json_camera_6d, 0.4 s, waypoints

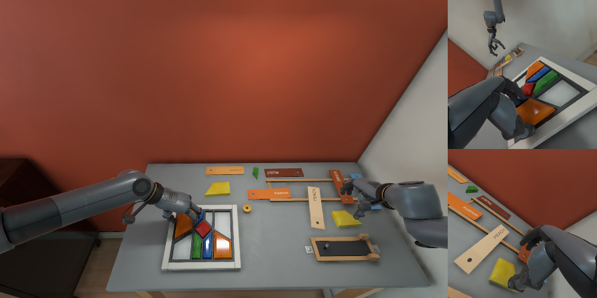R 412 174 664, 1 72 70, 5 -70 71, 70, tips 16 4 123, 28 90 124, 6 90 124, -13 40 67. L -131 234 682, 10 71 70, -99 7 7, 52, tips 17 -11 123, 27 -80 125, 6 -80 125, -13 -42 57. Base. Camera 682, 0 -71 -70
{"right": {"position": [0.412, 0.174, 0.664], "rotation": [-0.999, -0.031, 0.042, 0.052, -0.698, 0.714], "gripper": 0.070, "thumb": [0.016, 0.004, 0.123], "index": [0.028, 0.090, 0.124], "middle": [0.006, 0.090, 0.124], "ring": [-0.013, 0.040, 0.067]}, "left": {"position": [-0.131, 0.234, 0.682], "rotation": [0.002, 0.704, -0.710, -0.995, 0.073, 0.070], "gripper": 0.052, "thumb": [0.017, -0.011, 0.123], "index": [0.027, -0.080, 0.125], "middle": [0.006, -0.080, 0.125], "ring": [-0.013, -0.042, 0.057]}, "base": [0.000, 0.000, 0.000]}

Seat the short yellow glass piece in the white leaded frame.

{"right": {"position": [0.416, 0.211, 0.684], "rotation": [-0.997, 0.052, -0.050, -0.072, -0.696, 0.714], "gripper": 0.071, "thumb": [0.017, 0.003, 0.123], "index": [0.028, 0.090, 0.124], "middle": [0.006, 0.091, 0.124], "ring": [-0.013, 0.040, 0.067]}, "left": {"position": [-0.130, 0.212, 0.667], "rotation": [0.002, 0.703, -0.711, -0.995, 0.073, 0.070], "gripper": 0.059, "thumb": [0.017, -0.008, 0.123], "index": [0.026, -0.084, 0.124], "middle": [0.006, -0.085, 0.125], "ring": [-0.013, -0.040, 0.066]}, "base": [0.000, 0.000, 0.000]}
